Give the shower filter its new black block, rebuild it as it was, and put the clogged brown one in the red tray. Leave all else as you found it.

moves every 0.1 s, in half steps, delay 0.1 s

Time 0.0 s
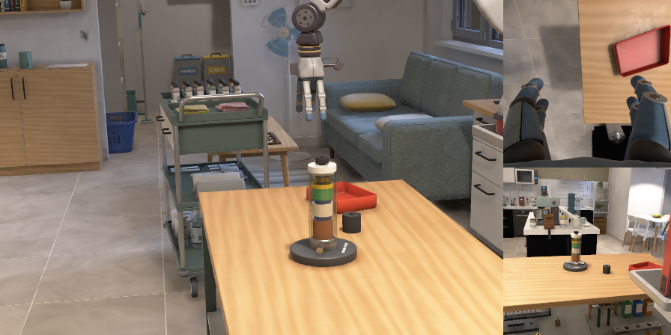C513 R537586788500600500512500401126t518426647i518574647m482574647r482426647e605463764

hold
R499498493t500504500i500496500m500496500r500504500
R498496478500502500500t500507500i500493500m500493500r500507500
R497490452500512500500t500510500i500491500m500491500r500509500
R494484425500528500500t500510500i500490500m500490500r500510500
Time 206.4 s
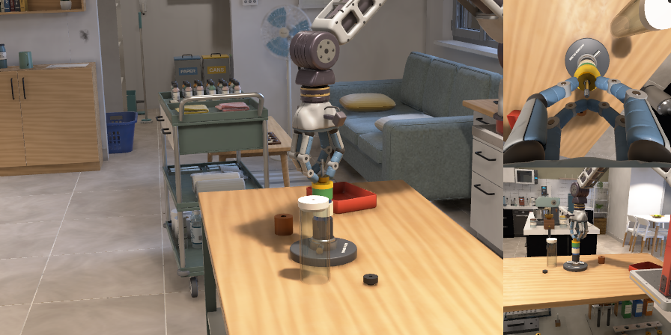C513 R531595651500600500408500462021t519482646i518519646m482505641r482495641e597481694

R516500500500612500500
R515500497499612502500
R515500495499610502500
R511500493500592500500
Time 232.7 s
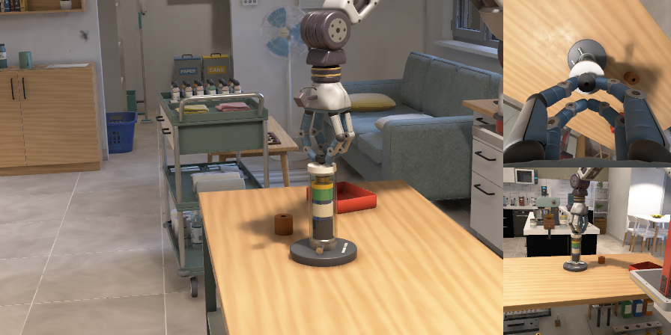C513 R536585649500600500444500583020t519482646i518518646m482506642r482494642e603475695

R503502479499628502500
R498502478500628500500
R496502479500628500500
R492502482500620500500
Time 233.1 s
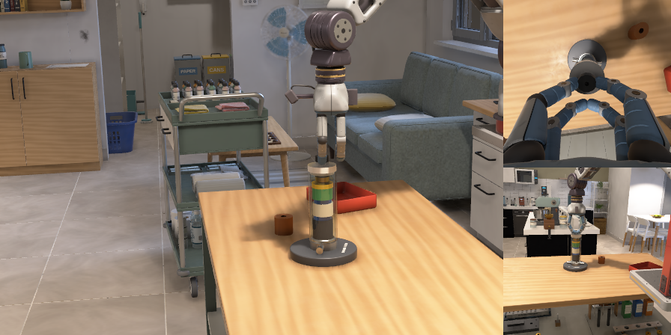C513 R537586645500600500528500596020t519482646i518518646m482506642r482494642e603476693

R493502489500578500500
R496502495500534500500
hold
hold
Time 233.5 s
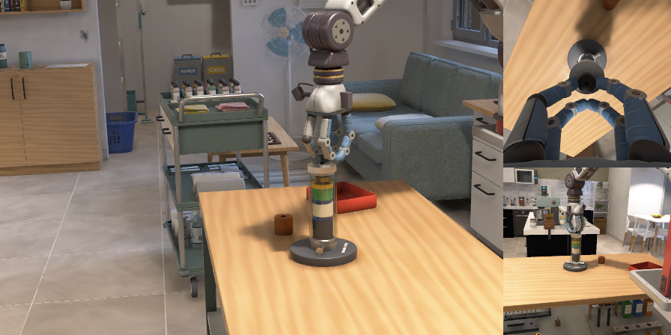C513 R536586643500600500568500573020t519482646i518518646m482506642r482494642e602477692

hold
R500502500500496500500t500509497i500488496m500495498r500505498
Rt500499500i500499500m500499500r500501500
R500502500500496500500i500501500m500501500r500499500
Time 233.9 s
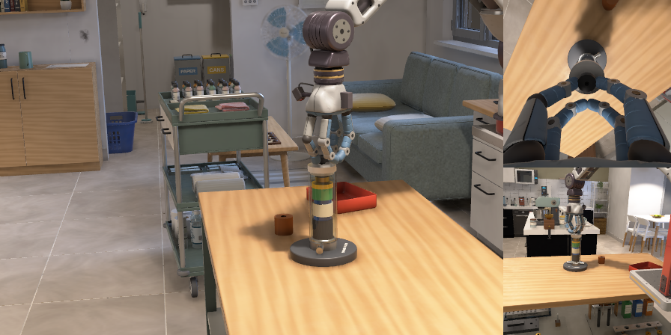C513 R536586643500600500567500574022t519481646i518519646m482506642r482494642e602477692

R500502500500494500500t500499500
R501502503500484500500m500501500r500499500
R502500504500472500500t500499500i500501500m500501500r500499500
R503500506500448500500t500495500i500504500m500505500r500495500
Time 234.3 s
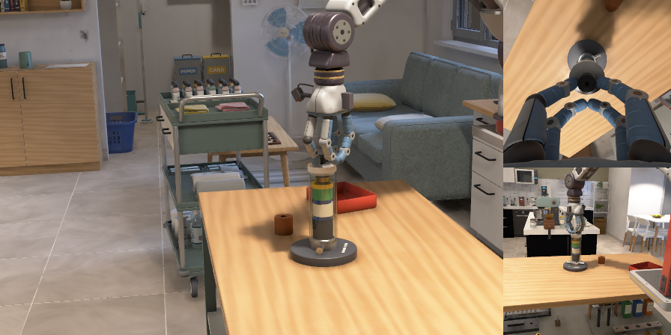C513 R536586644500600500560500580025t519480646i518520646m482508643r482492643e603477692

R504500509500424500500t500490500i500509500m500515502r500485502
R503500515500400500500t500492500i500509500m500516503r500484503
R503498520501386498500t500497500i500505500m500513503r500487503
R498500520501378498500t500501500i500500501m500508502r500492502
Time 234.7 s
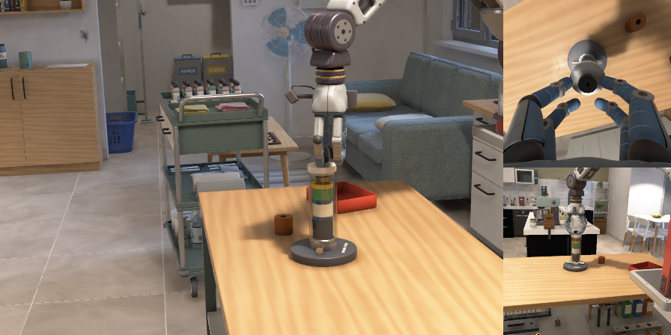C513 R537586647500600500500500600042t519471646i518529646m482523645r482477645e603475694

R495500518500376500500i500498500
R491500516500376500500
R489498515500376500500
R484500512500378500500
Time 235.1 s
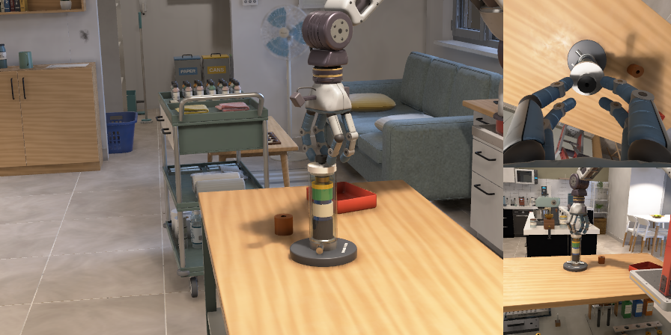C513 R535586650500600500425500566039t519472646i518527646m482527646r482473646e602475696

R483500509500378500500
R482500503500376500500
R482500499500376500500
R481500496500376500500
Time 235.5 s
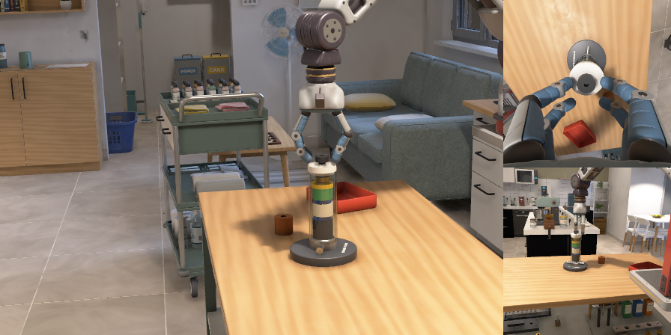C513 R532586651500600500401500487039t519472646i518527646m482527646r482473646e600476696

R483500493500378500500
R485498489500378500500
R489500487500376500500
R491502483500376500500
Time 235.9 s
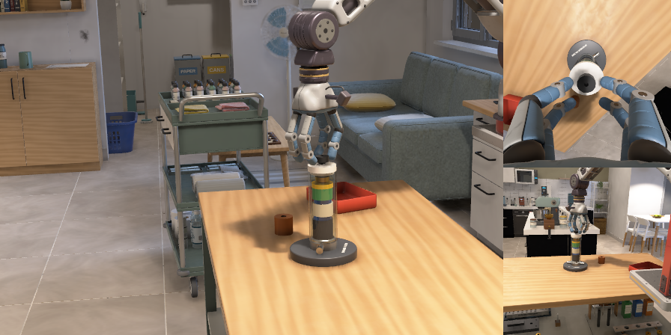C513 R529585649500600500444500417039t519472646i518527646m482527646r482473646e599479695

R494500483500376500500
R497500480500378500500
R501500482500378500500
R505500482500376500500
